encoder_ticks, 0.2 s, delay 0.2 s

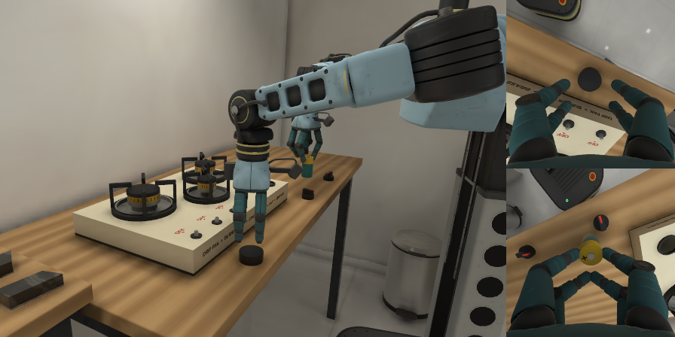R joints 81 35 -93 118 79 -86 30, 370 -69 114, 0 0 -100, 58 81 0, 26, tips 18 -20 130, 19 22 131, -19 6 125, -19 -6 126. L joints 81 75 -99 106 83 -74 -47, 429 360 72, 0 0 -100, -17 98 0, 56, tips 18 36 131, 19 -36 131, -19 -37 131, -19 36 131. Torso joints 711. Base. Camera 296 956 361, 21 -94 -28, -97 -22 3
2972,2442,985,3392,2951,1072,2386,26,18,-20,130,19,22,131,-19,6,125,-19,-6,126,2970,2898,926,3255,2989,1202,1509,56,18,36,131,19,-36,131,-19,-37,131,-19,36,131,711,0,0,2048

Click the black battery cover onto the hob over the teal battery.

3008,2248,1036,3130,3008,1030,2312,11,18,-1,123,19,-9,117,-19,-6,119,-19,6,119,2970,2900,926,3257,2989,1202,1510,57,18,37,131,19,-36,131,-19,-37,131,-19,36,132,711,0,0,2048
